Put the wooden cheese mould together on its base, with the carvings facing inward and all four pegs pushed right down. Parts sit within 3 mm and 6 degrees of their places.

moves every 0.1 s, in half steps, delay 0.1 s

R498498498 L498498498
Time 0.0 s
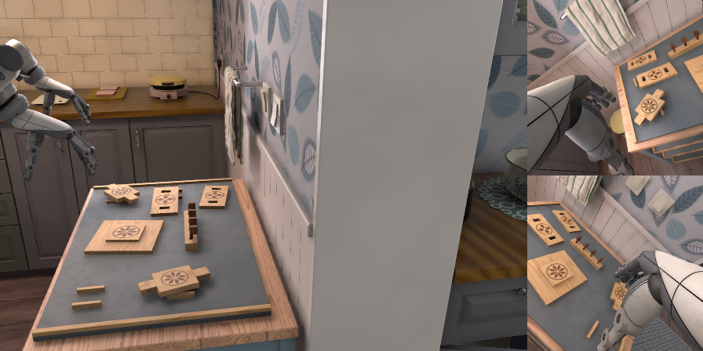C522 R388590485500600500593500538104t509490633i525612635m507613635r489613631e356568394 L344594600500600500408500462104t509510633i525388635m506387635r489387631e252581634

B502502498
B509509491
B518518482
B527526473
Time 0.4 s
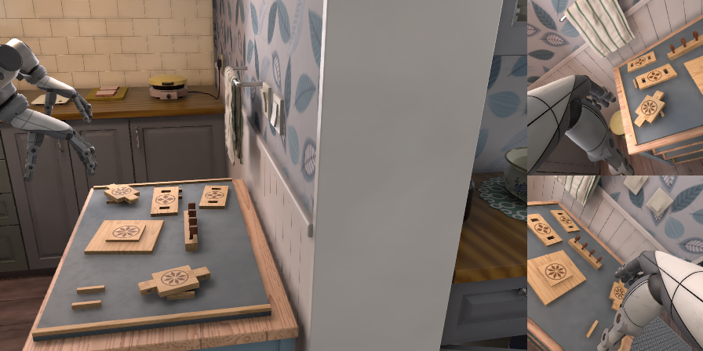C522 R389590484500600500593500536104t509490633i525612635m507613635r489613631e356568394 L347593600500600500407500463104t509510633i525388635m506387635r489387631e254581635

B535533466
B541539461
B546544456
B548545453
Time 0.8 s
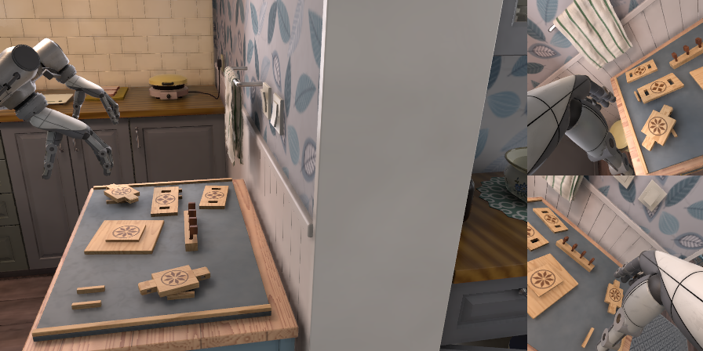C522 R398590488500600500596500527104t509490633i525612635m507613635r489613631e356568400 L368594607500600500404500473104t509510633i525388635m506387635r489387631e277581649

B549546452
B548545454
B545542457
B540537461
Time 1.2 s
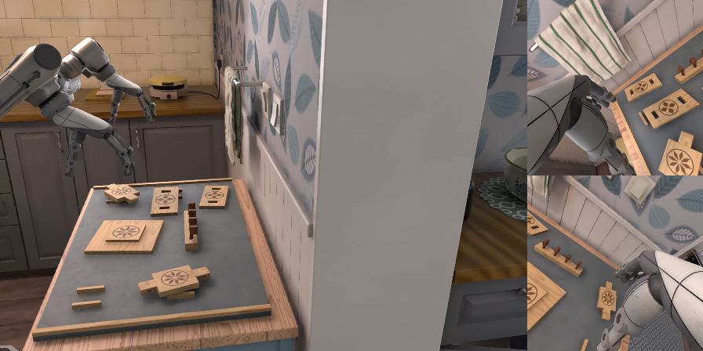C522 R409590490500600500599500514104t509490633i525612635m507613635r489613631e355568408 L396594611500600500401500486104t509510633i525388635m506387635r489387631e311581665

B533531468
B525524475
B515515484
B506507493
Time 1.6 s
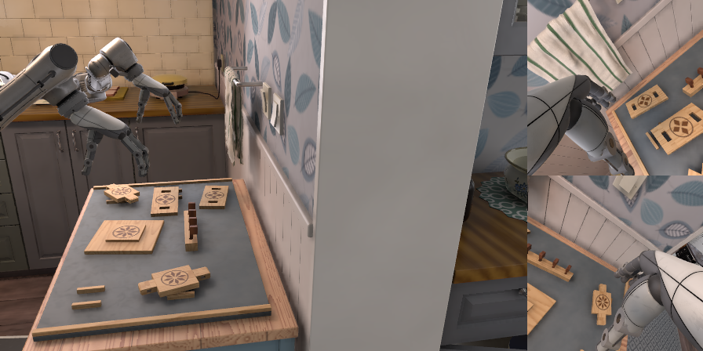C522 R417590490499600500600501505104t509490633i525612635m507613635r489613631e356568413 L414595612500600500400500495104t509510633i525388635m506387635r489387631e337581674

hold
hold
hold
hold
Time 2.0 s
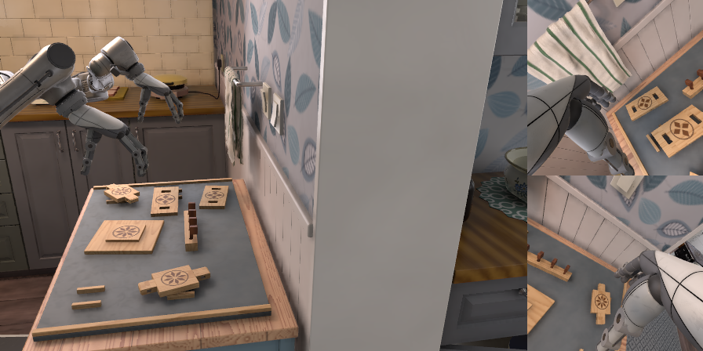C522 R416590489500600500600500504104t509490633i525612635m507613635r489613631e356568414 L414594611500600500400500496104t509510633i525388635m506387635r489387631e340581675

hold
hold
hold
hold
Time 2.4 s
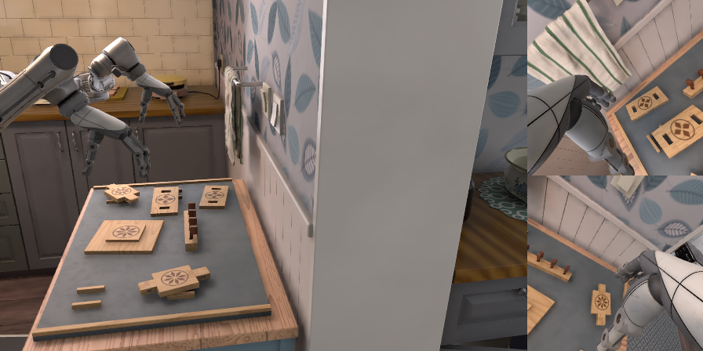C522 R417590489500600500600500504104t509490633i525612635m507613635r489613631e356568414 L415594612500600500400500496104t509510633i525388635m506387635r489387631e340581675

hold
hold
hold
R494500505504502502500
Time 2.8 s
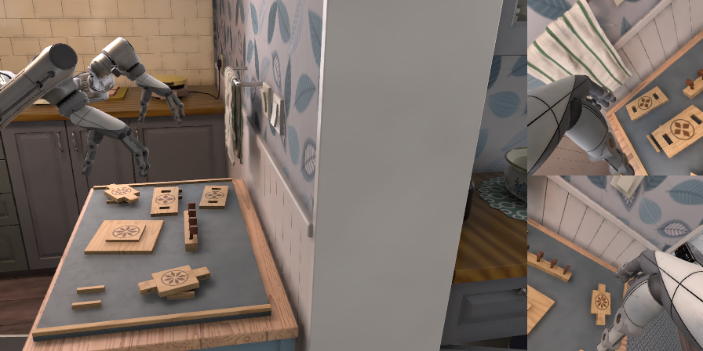C522 R417590489500600500600500504104t509490633i525612635m507613635r489613631e356568414 L415594612500600500400500496104t509510633i525388635m506387635r489387631e340581675

R489504515512502503500
R484506526523504506500e498510500
R479508534531508511500e496512496
R474508541540512516500e493516495
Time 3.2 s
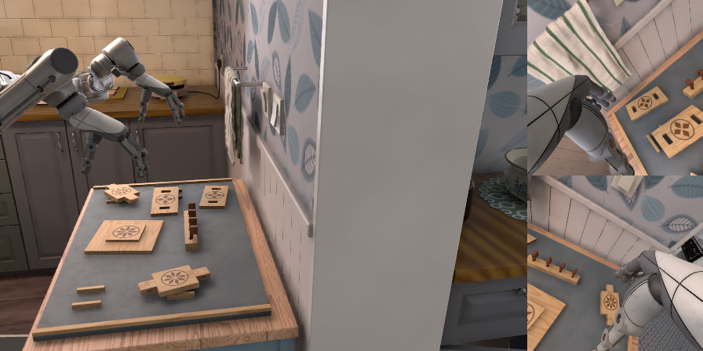C522 R415591493496599511600503502104t509490633i525612635m507613635r489613631e356569413 L415594612500600500400500496104t509510633i525388635m506387635r489387631e340581675

R469506551548516522500e491522491
R463498558559520529500e489520493
R460490562566524536500e485526487
R458478564572530543500e485530489
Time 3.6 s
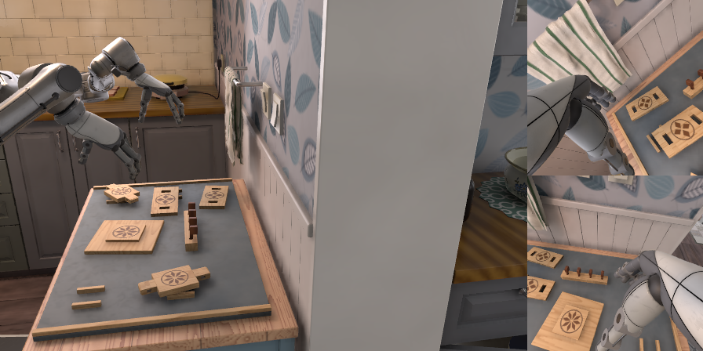C522 R408591506484587547597522494104t509490633i525612635m507613635r489613631e354572412 L415594612500600500400500496104t509510633i525388635m506387635r489387631e340581675

R460466562579536553500e483534490
R465450554584540564500e479538488
R476436542587544576500e477536486
R488426527589548588500e472534483
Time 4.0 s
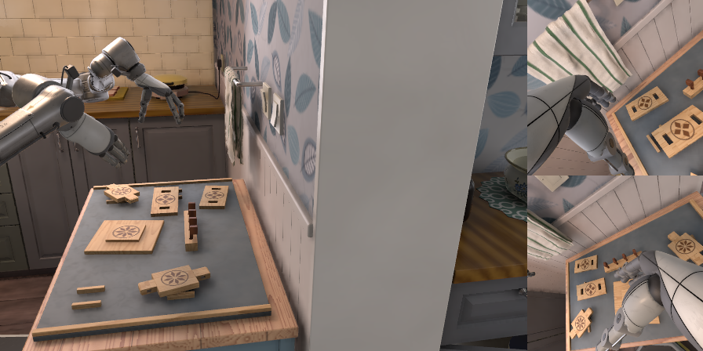C522 R400582520476539589578562494104t509490633i525612635m507613635r489613631e350578409 L415594612500600500400500496104t509510633i525388635m506387635r489387631e340581675

R507422507592552602500e470538485
R527422487593552612500e468542485
R547426467596550622500e469542487
R566430450600548629500e471538489
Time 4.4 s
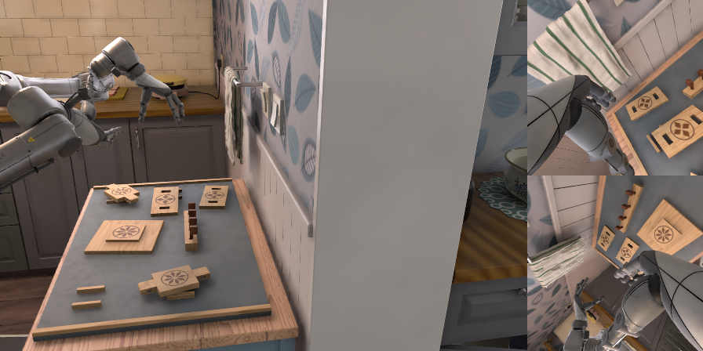C522 R405563521511470595518594528104t509490633i525612635m507613635r489613631e344584405 L415594611500600500400500496104t509510633i525388635m506387635r489387631e340581675

R581432440607544633500e479532494
R589436443608540626500e494526503
R588450454603536617500e511518513
R583472462597532609500
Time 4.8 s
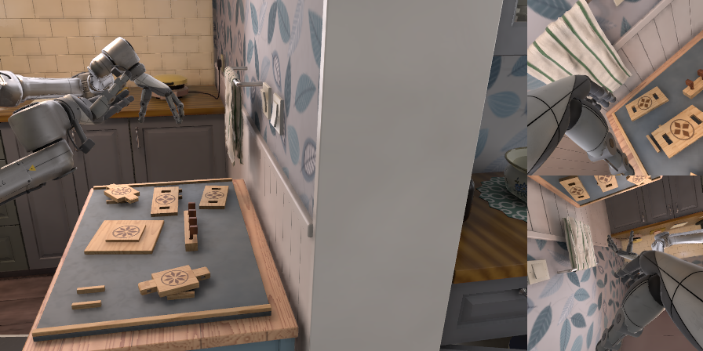C522 R425549508575455549467539586104t509490633i525612635m507613635r489613631e339589403 L415594611500600500400500496104t509510633i525388635m506387635r489387631e340581675

R575504469588530606500
R566536474582530605500e524510520
R552564481574532606500e526508522
R537588488562532603500e524502518
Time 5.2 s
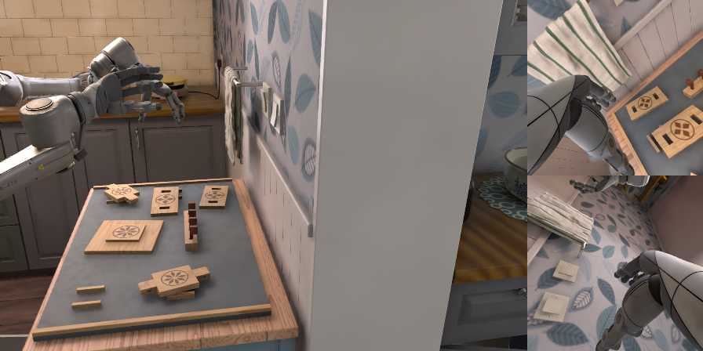C522 R442554500599507516488461591104t509490633i525612635m506613635r489613631e343590406 L415594611500600500400500496104t509510633i525388635m506387635r489387631e340581675

R519596490551532598500e522496516
R501600488543534592500e519494514
R487598487532534585500e517490510
R472594485521532578500e517488510
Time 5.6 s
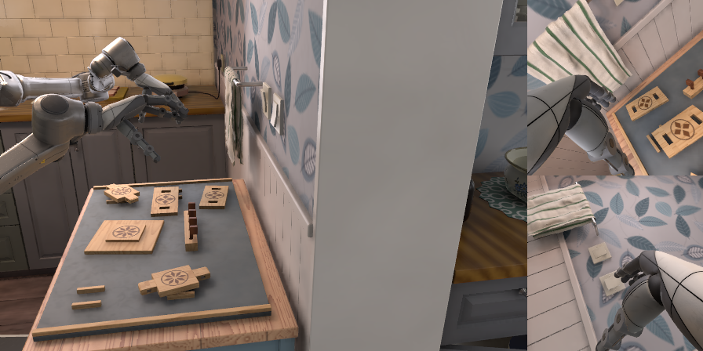C522 R444577497575566508544442569104t509490633i525612635m506613635r489613631e347589409 L415594612500600500400500496104t509510633i525388635m506387635r489387631e340581675

R464586481513532571500
R460576478508530566500
R457568474506530560500
R459558472503528552500
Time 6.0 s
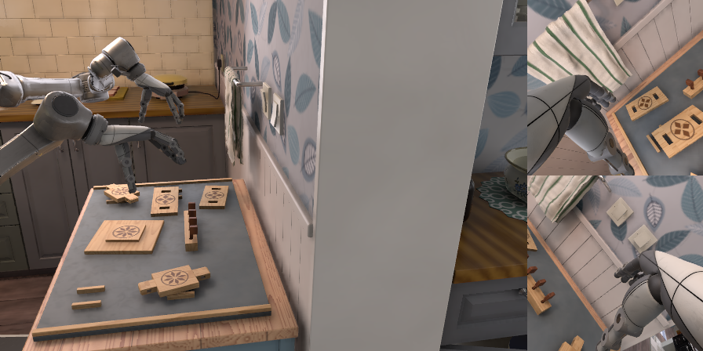C522 R436596493535593503581468550104t509490633i525612635m506613635r489613631e349587410 L415594612500600500400500496104t509510633i525388635m506387635r489387631e340581675

R463546471502526544500
R468536475499522536500
R472526481499516528500e504500504
R481516486498512518500
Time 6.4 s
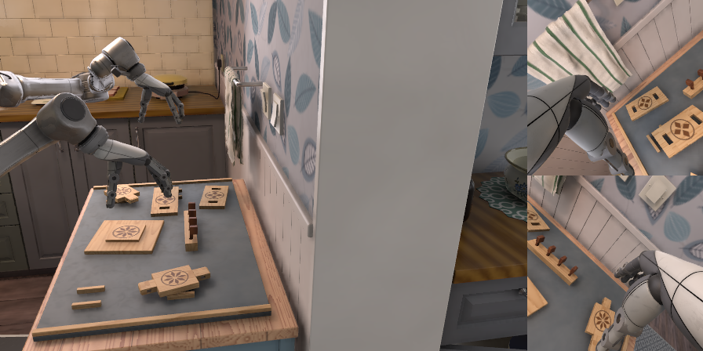C522 R428606487506600500594494534104t509490633i525612635m506613635r489613631e350584410 L415594611500600500400500496104t509510633i525388635m506387635r489387631e340581675

R489506493499506510500
hold
R498498500500500500500
hold
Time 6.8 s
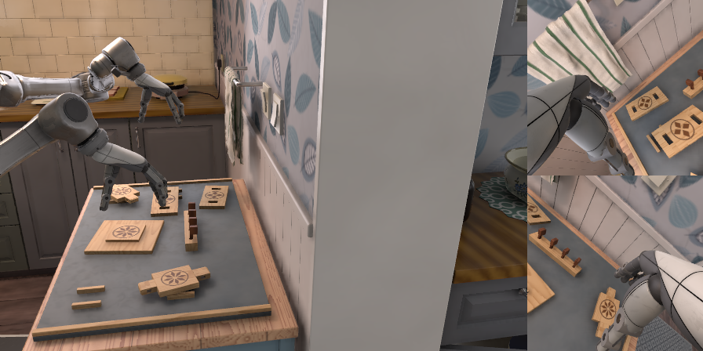C522 R426608486500600500595500530104t509490633i525612635m507613635r489613631e350584410 L415594612500600500400500496104t509510633i525388635m506387635r489387631e340581675

hold
hold
hold
R496496500
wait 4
Lr500504501
Lr499525499
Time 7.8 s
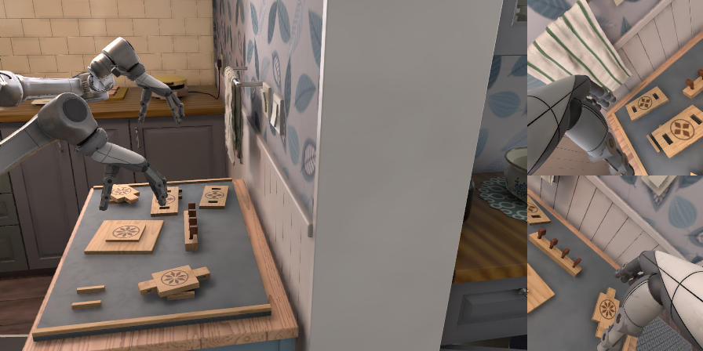C522 R425608486500600500595500530104t509490633i525612635m506613635r489613631e350584410 L415594611500600500400500496104t509510633i525388635m506387635r489387631e340581675

Li501500500r499561478
Lr501561450
Lr502534446
Lr502508466
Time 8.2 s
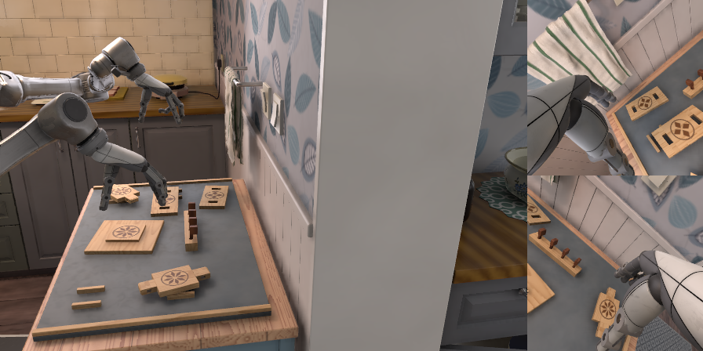C522 R425608486500600500595500530104t509490633i525612635m506613635r489613631e350584410 L415594611500600500400500496104t509510633i526388635m506387635r489455593e340581675

hold
Lr500500496
hold
Rr500496501
Rr499475499
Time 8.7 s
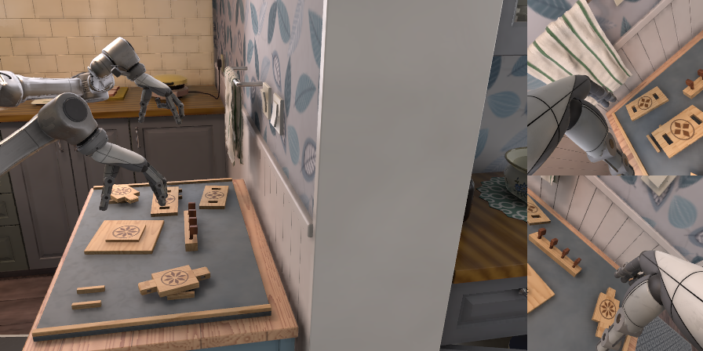C522 R425608486500600500595500530104t509490633i525612635m506613635r489613631e350584410 L415594612500600500400500496104t509510633i526388635m506387635r489457571e340581675

Ri501500500r499439478
Rr501439450
Rr502466446
Rr502492466
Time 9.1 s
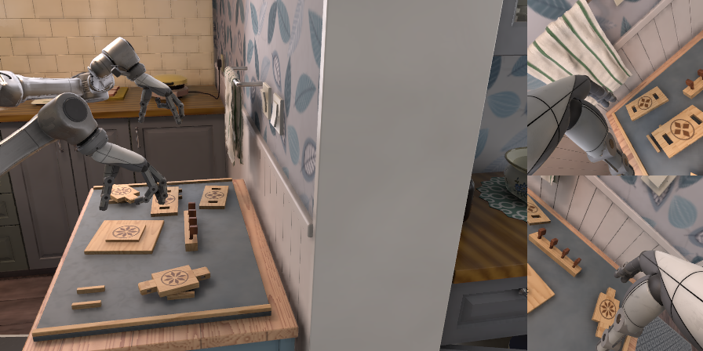C522 R425608486500600500595500530104t509490633i526612635m507613635r488551606e350584410 L415594612500600500400500496104t509510633i526388635m506387635r489456571e340581675

Rr500500489
Rr500500496
Rt501504501i500497501m500498500 L496500498500502500500t501496501i500503501m500502500
Rt501508501i500494501m500494500 L496504496500508500500t501492501i500507501m500506500
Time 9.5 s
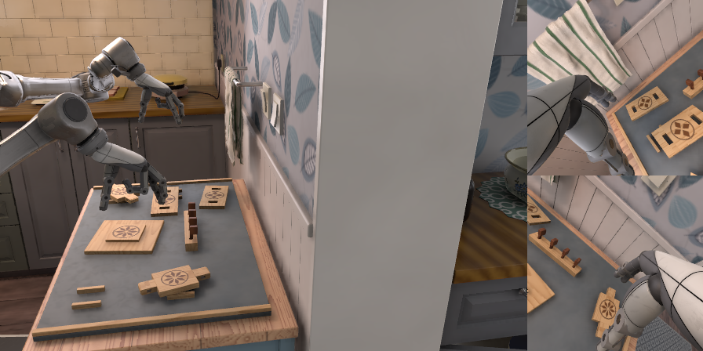C522 R425608486500600500595500530104t509490633i526612635m506613635r489543573e350584410 L415594612500600500400500496104t509510633i526388635m506387635r489456571e340581675

Rt502510500i500491500m500491500 L491510495500518500500t502490500i500509500m500509500
Rt502510500i500490499m500490500 L487522491500532500500t502490500i500510499m500510500
Rt502509500i500491499m500490500 L483532486500546500500t502491500i500509499m500510500
Rt502510500i500491500m500490500 L478540482500558500500t502490500i500509500m500510500
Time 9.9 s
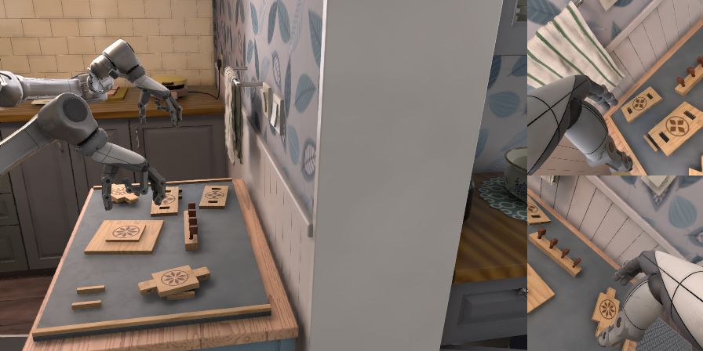C522 R425608486500600500595500530085t511502634i526601635m506603635r489543571e350584410 L414597610500600500400500509084t511498634i526399635m506397635r489456571e337582676

Rt502510500i500490500m500489500 L476544478498566500500t502490500i500510500m500511500
Rt502511500i500490500m500489500 L476546478498568500500t502489500i500510500m500511500
Rt502510500i500490500m500489500 L478548478498568500500t501497500i500505500m500510500
Rt502509500i500490500m500490500 L478548478500568500500t500497500i500505500m500505500
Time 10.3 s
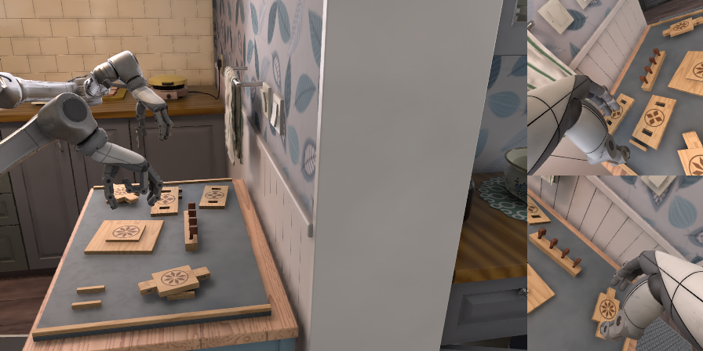C522 R425608486500600500595500530059t513514634i526589635m506589635r489543571e350584410 L410606606500600500414499551058t513486634i526412635m506411635r489456571e332587679

Rt501508500 L476546476500568500500t500497500i500504500m500503500
Rt500504500i500497500 L476546476498566500500
Rt500498500 L476546476498566500500t500496500i500502500m500504500
Rt500499500i500497500m500497500 L476546478500568500500t500501500i500500501m501500500
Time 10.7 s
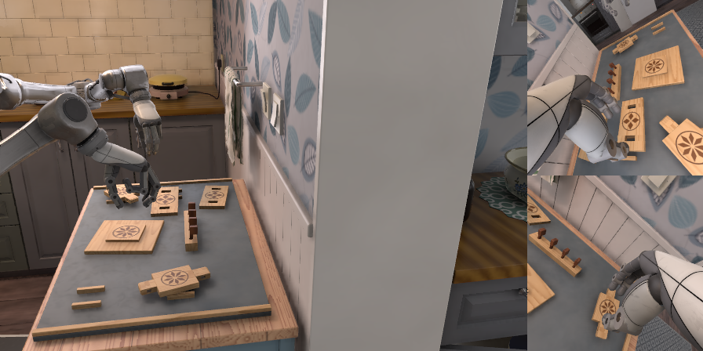C522 R425608486500600500595500530039t514524634i526579635m506579635r489543571e350584410 L405616601500600501448499585049t513482634i526417635m506417635r489456571e331590679

Rt500502500i500499500m500498500 L476546478500568500500t500501500i500500501
Rt501516497i499493499m500493498r500500498 L478546478500568500500t500501500i500500499m500499500
Rt500501500i500498500m500498500r501500500 L478544478500568500500t500499500i500500499
Rt500502500i500498500m500498500r500500501 L476546478500568500500
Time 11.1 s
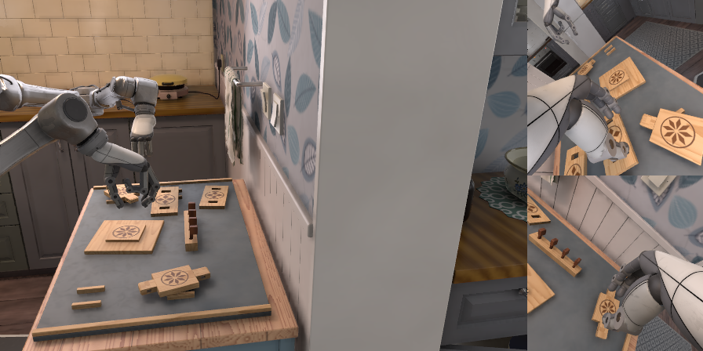C522 R425608486500600500595500530032t515528633i525576635m506576635r489543571e350584410 L401626596500600500494500600048t513482634i526417636m507417635r489456571e335595674

Rt499494501i500502500m500502501 L476546476500568500500
Ri500501500 L478544476500566500500
L478542478502562502500
L480536482502554500500
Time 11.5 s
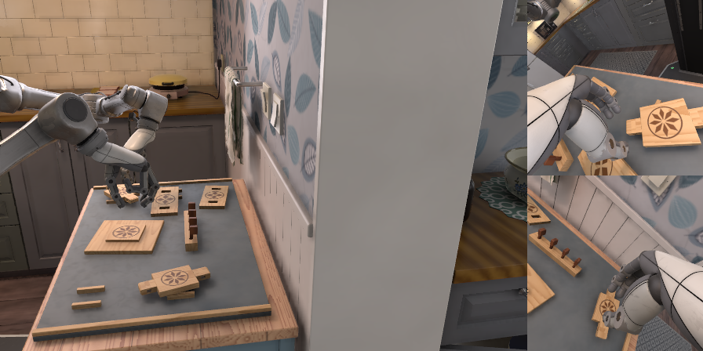C522 R425608486500600500595500530033t515526634i525575635m506575635r489543572e350584410 L396636592501600499541500591048t513481634i526417635m507417635r489456571e343600667

L485528485500544500500
L489518491500528500500
L494510497500516500500
L496504498
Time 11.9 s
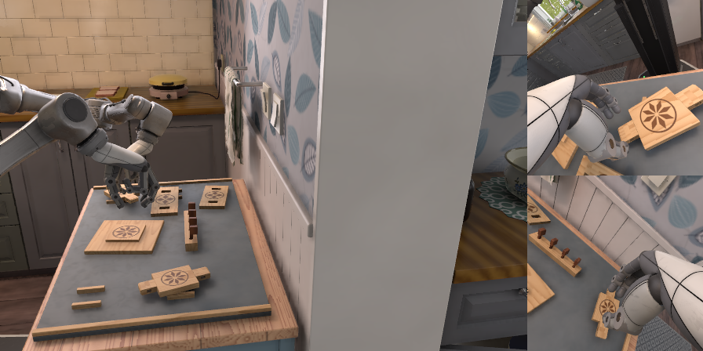C522 R425608486500600500595500530034t514526634i525575635m506576635r489543572e350584410 L393643588500600500568500573048t513481634i526417635m507417635r489456571e348602660

hold
hold
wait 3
L496496502
hold
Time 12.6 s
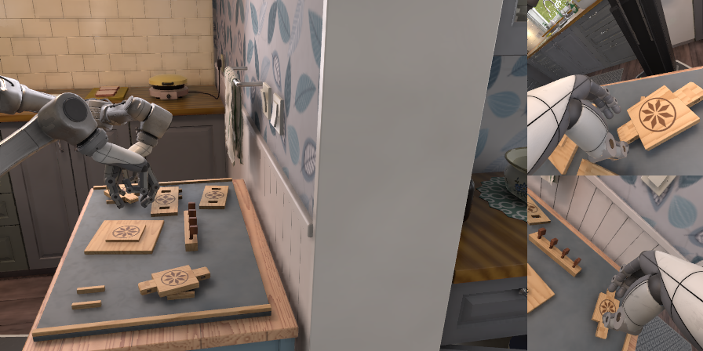C522 R425608486500600500595500530034t514526634i525575635m506576635r489543572e350584410 L393643588500600500570500571048t513481634i526417635m507417635r489456571e348603659

hold
hold
L498504500
L498514500t500498500i500501500m500502500
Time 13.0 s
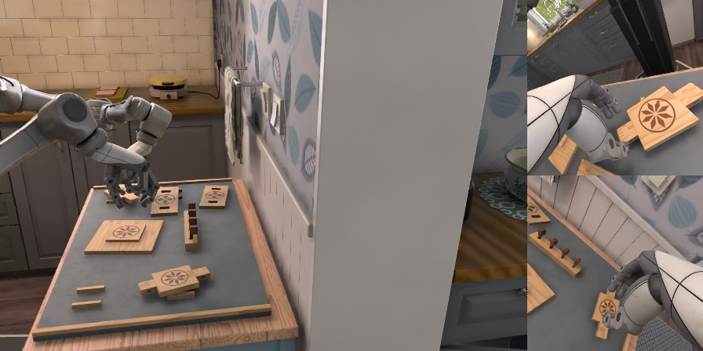C522 R425608486500600500595500530034t514526634i525575635m506576635r489543572e350584410 L393643588500600500570500571048t513481634i526417635m507417635r489456571e348603660

L498526500t501495500i500504500m500505500
L498532500m500505500
L496532500t501496500i500504500m500505500
L496526500502502500500t501496500i500504500m500505500
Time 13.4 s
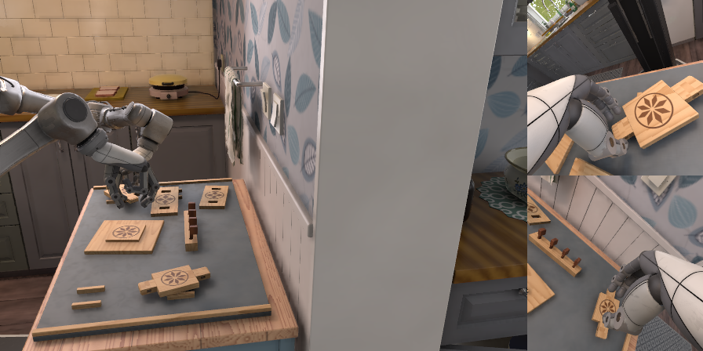C522 R425608486500600500595500530034t514526634i525575635m506576635r489543572e350584410 L393649588500600500570500571039t514477634i526421635m507422635r489456571e347605659

L498514500i500504500m500505500
L498504498t501496500i500504500m500505500
L498500500t501496500i500504500m500505500
Lt501496500i500504500m500505500
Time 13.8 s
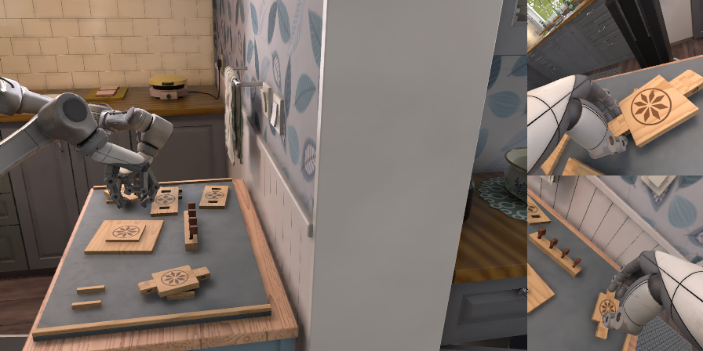C522 R425608486500600500595500530034t514526634i525575635m506576635r489543572e350584410 L393652588500600501571500571029t515473634i526426635m507429636r489456571e347607658

Lt500501500i500504500m500500499
Li500504500m500500499
L498498500t500498499i500499500m500502499
R496496502 L498494500t501486497i499503499m500507498r500500499
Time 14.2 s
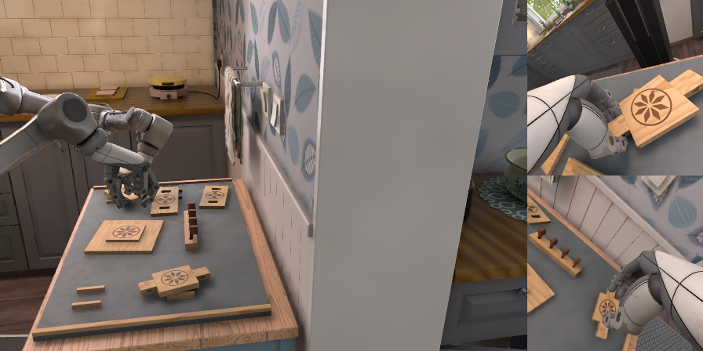C522 R425608486500600500595500530034t514526634i525575635m506576635r489543572e350584410 L393652588500600500571500571028t515474634i526430635m507429635r489456571e347607658

R495494511501502494500 L500482498500496500500t503475493i499508497m500512496r500500497
R494488525503506488500 L504470498500492500500t503469490i498514496m499515494r500500497
R493480549504510478500 L513456493504480498500t503472490m499516494r500500497
R489470573505514467500 L523446488508466497500t502472491r500500497
